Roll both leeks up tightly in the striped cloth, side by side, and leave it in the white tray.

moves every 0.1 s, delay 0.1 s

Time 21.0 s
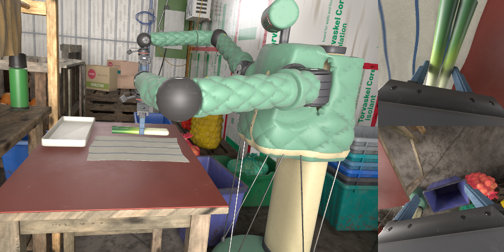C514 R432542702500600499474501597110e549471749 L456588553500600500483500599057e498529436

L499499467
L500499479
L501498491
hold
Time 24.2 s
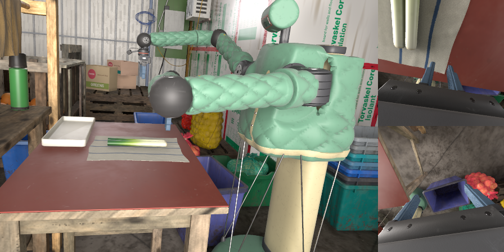C514 R432542702500600499474501597110e549471749 L484586573500600499482500598030e492530446

L507499506
hold
hold
hold
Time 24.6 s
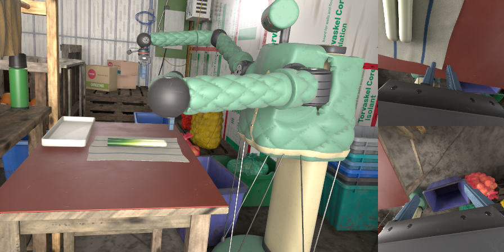C514 R432542702500600499474501597110e549471749 L486586576500600500482500598026e491531450

L502505500
L503512500
L503520500
L502523500
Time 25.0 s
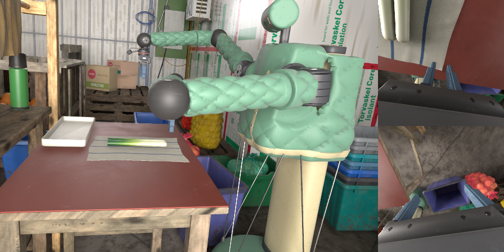C514 R432542702500600499474501597110e549471749 L486590576500600500482500598026e491532450

L502521500
L501513500
L502507499
hold
